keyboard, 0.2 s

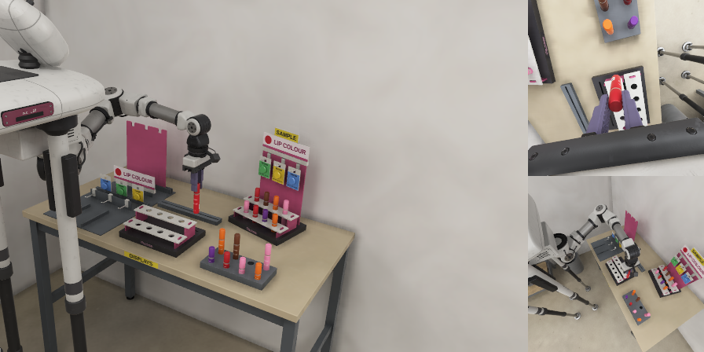R -177 703 1539, 0 100 1, -44 1 -90, 20. Base. Camera 948, 3 39 92, 100 -8 0

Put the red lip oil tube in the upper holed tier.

> a48 f3 w27 x20
